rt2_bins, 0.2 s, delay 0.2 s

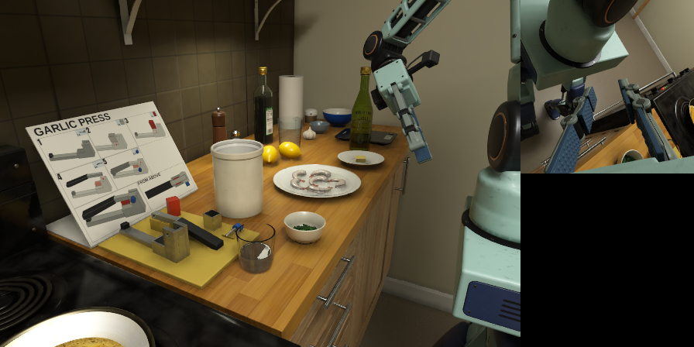R 194 -64 206, -43 69 -58, 26 71 65, 38. Base. Camera 132 638 401, 46 -81 -36, -87 -49 -2

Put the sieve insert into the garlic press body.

0 133 123 124 124 108 168 185 128 128 128
